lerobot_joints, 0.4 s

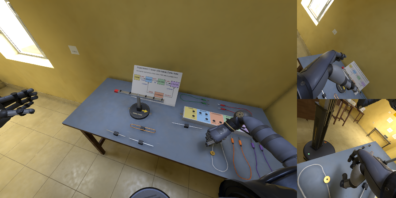R joints -15 58 5 88 98 -91 -102, 306 -432 114, -8 6 -100, -10 99 7, 26, tips 16 18 106, 16 75 108, 6 43 74, -10 40 66, -22 39 59. L joints 1 29 40 130 81 -69 65, 457 317 491, 42 -90 -11, -90 -43 4, 96, tips 15 12 123, 21 -106 124, 4 -106 125, -13 -107 122, -28 -104 102. Torso joints 882. Base. Head -12 45. Camera 129 -17 755, 69 -15 -71, -21 -98 0
{"right_j1.pos": -14.6, "right_j2.pos": 58.0, "right_j3.pos": 5.2, "right_j4.pos": 88.2, "right_j5.pos": 98.4, "right_j6.pos": -91.2, "right_j7.pos": -102.5, "right_grip.pos": 27, "right_thumb_x.pos": 15.8, "right_thumb_y.pos": 18.2, "right_thumb_z.pos": 106.5, "right_index_x.pos": 16.2, "right_index_y.pos": 75.5, "right_index_z.pos": 107.7, "right_middle_x.pos": 6.3, "right_middle_y.pos": 43.1, "right_middle_z.pos": 74.2, "right_ring_x.pos": -9.8, "right_ring_y.pos": 40.0, "right_ring_z.pos": 66.1, "right_little_x.pos": -21.6, "right_little_y.pos": 38.8, "right_little_z.pos": 59.5, "left_j1.pos": 1.0, "left_j2.pos": 29.4, "left_j3.pos": 39.9, "left_j4.pos": 129.7, "left_j5.pos": 80.6, "left_j6.pos": -68.7, "left_j7.pos": 64.6, "left_grip.pos": 100, "left_thumb_x.pos": 15.0, "left_thumb_y.pos": 12.0, "left_thumb_z.pos": 123.1, "left_index_x.pos": 21.1, "left_index_y.pos": -105.6, "left_index_z.pos": 124.2, "left_middle_x.pos": 4.0, "left_middle_y.pos": -106.2, "left_middle_z.pos": 125.3, "left_ring_x.pos": -12.6, "left_ring_y.pos": -106.9, "left_ring_z.pos": 121.5, "left_little_x.pos": -28.2, "left_little_y.pos": -104.4, "left_little_z.pos": 102.2, "t1.pos": 881.8, "forward.pos": 0.0, "left.pos": 0.0, "turn_left.pos": 0.0, "pan.pos": -11.9, "tilt.pos": 45.4}

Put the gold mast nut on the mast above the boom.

{"right_j1.pos": -11.1, "right_j2.pos": 55.9, "right_j3.pos": -2.4, "right_j4.pos": 79.2, "right_j5.pos": 90.8, "right_j6.pos": -91.4, "right_j7.pos": -123.5, "right_grip.pos": 28, "right_thumb_x.pos": 15.8, "right_thumb_y.pos": 18.2, "right_thumb_z.pos": 106.4, "right_index_x.pos": 16.1, "right_index_y.pos": 74.7, "right_index_z.pos": 106.9, "right_middle_x.pos": 6.3, "right_middle_y.pos": 43.1, "right_middle_z.pos": 74.3, "right_ring_x.pos": -9.8, "right_ring_y.pos": 39.9, "right_ring_z.pos": 66.1, "right_little_x.pos": -21.4, "right_little_y.pos": 38.8, "right_little_z.pos": 59.5, "left_j1.pos": 0.9, "left_j2.pos": 29.4, "left_j3.pos": 40.0, "left_j4.pos": 129.8, "left_j5.pos": 80.6, "left_j6.pos": -68.7, "left_j7.pos": 64.6, "left_grip.pos": 100, "left_thumb_x.pos": 15.0, "left_thumb_y.pos": 12.0, "left_thumb_z.pos": 123.1, "left_index_x.pos": 21.1, "left_index_y.pos": -105.6, "left_index_z.pos": 124.2, "left_middle_x.pos": 4.0, "left_middle_y.pos": -106.2, "left_middle_z.pos": 125.3, "left_ring_x.pos": -12.6, "left_ring_y.pos": -106.9, "left_ring_z.pos": 121.5, "left_little_x.pos": -28.2, "left_little_y.pos": -104.4, "left_little_z.pos": 102.2, "t1.pos": 881.8, "forward.pos": 0.0, "left.pos": 0.0, "turn_left.pos": 0.0, "pan.pos": -11.9, "tilt.pos": 45.4}
